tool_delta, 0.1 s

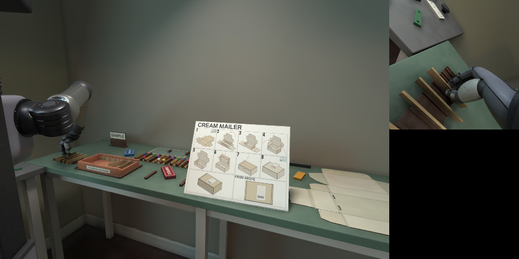R -733 381 1106, 0 100 0, -93 0 36, 0, tips 12 33 104, 20 45 105, 5 45 105, -8 34 51. Base. Camera 411, 0 20 98, 100 -1 0

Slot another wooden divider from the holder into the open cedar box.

R500500478t501508497i499496498m499497498r500500498 B500500500
